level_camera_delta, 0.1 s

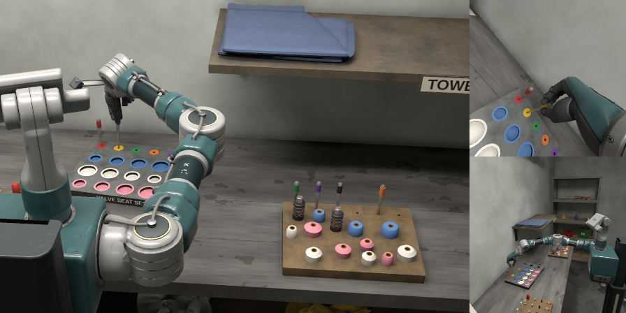R -294 932 1558, 3 100 7, -25 -6 97, 3, tips 15 38 125, 23 55 125, 6 57 127, -10 42 60, -21 40 54. Base. Camera 1058, 1 56 83, 100 -2 0

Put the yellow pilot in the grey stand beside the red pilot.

R500504500500500500497t499507498i500498499m500494498r500500500l500500500
